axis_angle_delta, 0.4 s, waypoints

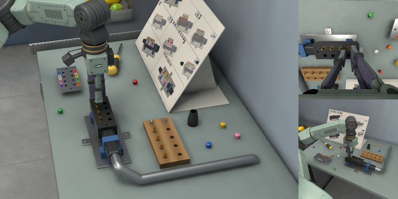R 650 5 99, 0 0 -100, -2 100 0, 12. Camera 521 -1103 905, 19 78 -60, 97 -24 0

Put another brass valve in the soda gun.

position: 12.5 -8.4 -1.3; rotation: 0.41 -0.63 -0.65 0.1; gripper: 1.8
